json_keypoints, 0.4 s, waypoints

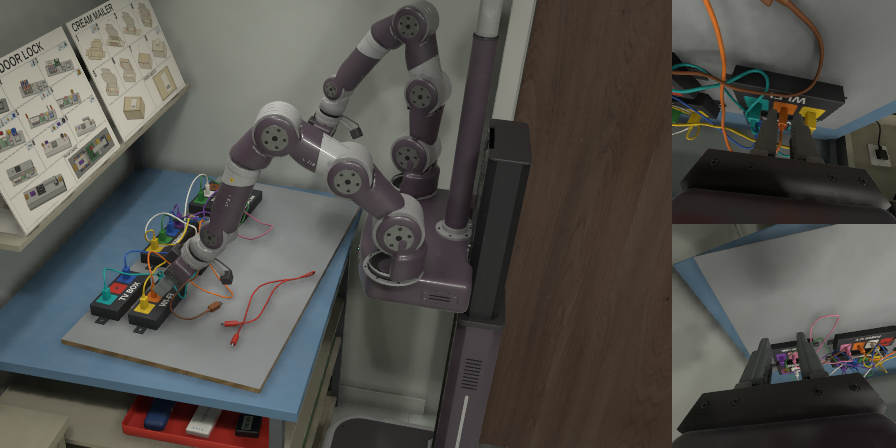R 335 -259 208, 25 -2 -97, 8 100 0, 36. L 571 227 81, 62 -5 -78, 9 100 0, 21. Base. Camera -16 1504 1074, 13 -85 -51, -98 -19 6
{"right": {"points": [304.3, -256.7, 324.1, 332.5, -287.0, 208.1, 336.9, -231.5, 208.0]}, "left": {"points": [495.9, 233.1, 175.2, 572.3, 247.0, 81.4, 568.8, 206.2, 81.4]}, "base": [0.0, 0.0, 0.000]}

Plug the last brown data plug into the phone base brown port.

{"right": {"points": [304.3, -256.8, 323.7, 332.6, -287.0, 207.7, 337.0, -231.5, 207.7]}, "left": {"points": [484.4, 234.5, 189.7, 560.6, 249.1, 95.7, 557.0, 206.8, 95.8]}, "base": [0.1, 0.0, 0.000]}
